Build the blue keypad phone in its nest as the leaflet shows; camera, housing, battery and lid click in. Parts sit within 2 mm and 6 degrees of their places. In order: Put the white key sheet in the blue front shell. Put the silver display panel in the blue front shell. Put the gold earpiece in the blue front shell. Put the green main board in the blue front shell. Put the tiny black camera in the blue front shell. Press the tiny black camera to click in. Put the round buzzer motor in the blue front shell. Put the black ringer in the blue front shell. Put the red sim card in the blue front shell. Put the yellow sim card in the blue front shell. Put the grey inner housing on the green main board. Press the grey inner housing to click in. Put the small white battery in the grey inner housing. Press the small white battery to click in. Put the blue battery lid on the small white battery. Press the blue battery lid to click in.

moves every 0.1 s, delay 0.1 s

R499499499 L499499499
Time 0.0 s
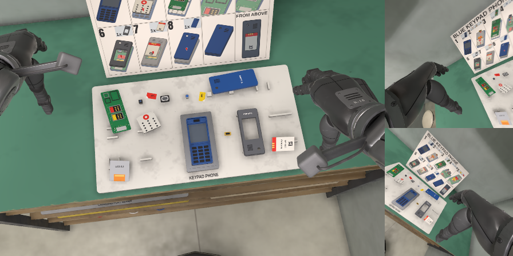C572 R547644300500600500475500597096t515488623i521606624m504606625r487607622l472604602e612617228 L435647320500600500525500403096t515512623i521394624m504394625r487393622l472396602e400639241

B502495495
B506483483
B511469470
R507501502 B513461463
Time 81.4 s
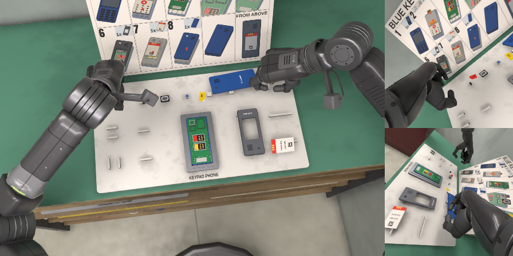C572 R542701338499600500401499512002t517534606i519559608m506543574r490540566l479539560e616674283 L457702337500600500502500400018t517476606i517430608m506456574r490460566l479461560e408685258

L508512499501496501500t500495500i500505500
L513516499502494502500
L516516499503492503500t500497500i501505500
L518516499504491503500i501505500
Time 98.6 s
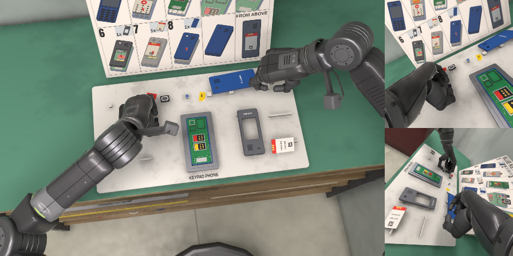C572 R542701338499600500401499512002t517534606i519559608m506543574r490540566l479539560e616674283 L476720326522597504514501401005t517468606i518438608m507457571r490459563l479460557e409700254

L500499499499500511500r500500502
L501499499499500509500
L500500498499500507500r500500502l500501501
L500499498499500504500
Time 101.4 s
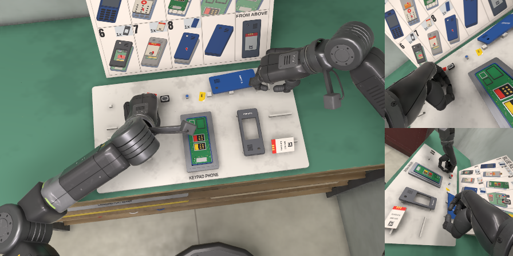C572 R542701338499600500401499512002t517534606i519559608m506543574r490540566l479539560e616674283 L475720326508600502514500401000t517465606i519445608m507457570r491459562l479460556e412696258

L511486497
L523485496
L533487495
L539490494500501501500
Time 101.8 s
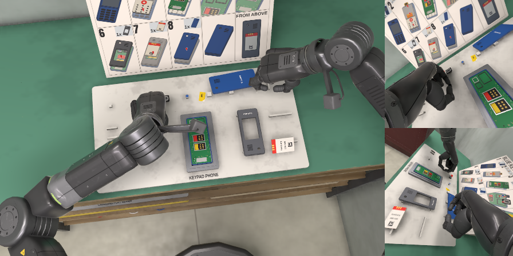C572 R542701338499600500401499512002t517534606i519559608m506543574r490540566l479539560e616674283 L482715325508600502514500401000t517465606i519445608m507457570r491459562l479460556e415695262

L537494494e527495517
L528497495
L518499497
L508501498
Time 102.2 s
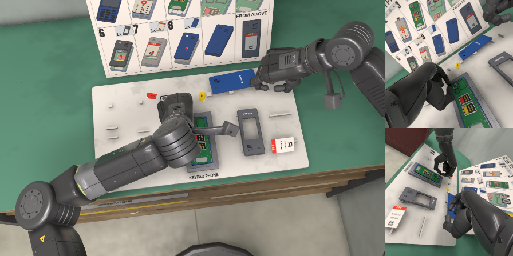C572 R542701338499600500401499512002t517534606i519559608m506543574r490540566l479539560e616674283 L497713323507600501514500401000t517465606i519445608m507457570r491459562l479460556e427693269

L502502499501501499500
L499502499
L499500499500500499500
hold
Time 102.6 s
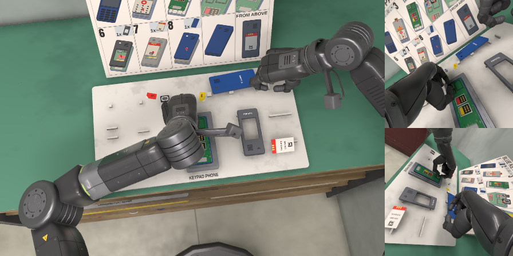C572 R542701338499600500401499512002t517534606i519559608m506543574r490540566l479539560e616674283 L497714323508600502513501401000t517465606i519445608m507457570r491459562l479460556e427694269

hold
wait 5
L498499498
hold
hold
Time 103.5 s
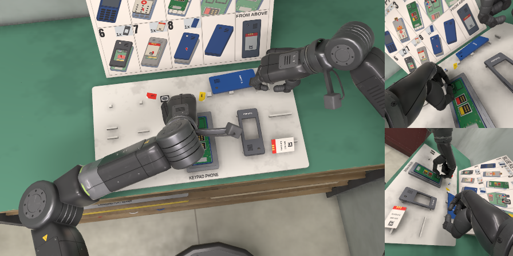C572 R542701338499600500401499512002t517534606i519559608m506543574r490540566l479539560e616674283 L497714323508600502513501401000t517465606i519445608m507457570r491459562l479460556e427694269

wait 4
L499501500499497500500
L499503501498495499500
L500504500499496499500
L500503499
